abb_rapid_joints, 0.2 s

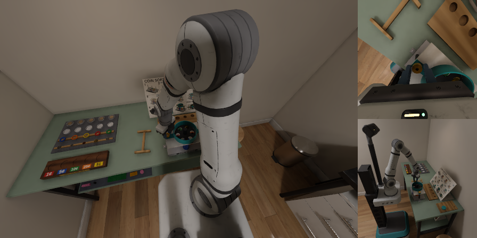R joints -25 15 135 0 31 155, 384 154 146, 0 0 -100, 76 -65 0, 33. Torso joints 522. Base. Camera -1 139 748, 63 -9 -77, -14 -99 0
MoveAbsJ [-25.4,14.9,134.7,0.4,30.6,155.4], vmax, fine, tool0;
g_MoveTo 32.8;
Set_torso [521.9];
Set_base [0.0,0.0,0.0];

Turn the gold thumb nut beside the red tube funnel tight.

MoveAbsJ [-25.4,14.8,134.6,0.1,30.8,128.0], vmax, fine, tool0;
